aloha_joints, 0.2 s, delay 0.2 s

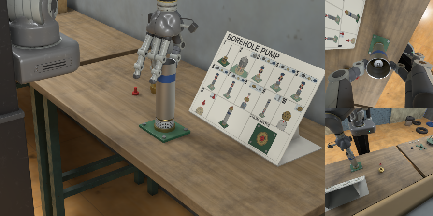R joints -42 50 -86 133 40 73 62, 391 -180 222, 0 0 -100, -96 -27 0, 53, tips 0 -40 176, 30 100 175, 0 36 178, -30 101 174. Torso joints 793. Base. Camera -523 -1358 806, 55 71 -44, 80 -60 2
[-0.724, 0.865, -1.509, 2.316, 0.691, 1.267, 1.079, 0.35, 0.000, -0.040, 0.176, 0.030, 0.100, 0.175, 0.000, 0.036, 0.178, -0.030, 0.101, 0.174, 0.793, 0.000, 0.000, 0.000]

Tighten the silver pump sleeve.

[-0.727, 1.084, -1.602, 2.316, 0.744, 1.506, 1.681, 0.25, 0.000, -0.020, 0.171, 0.030, 0.107, 0.170, 0.000, 0.006, 0.169, -0.030, 0.094, 0.176, 0.794, 0.000, 0.000, 0.000]
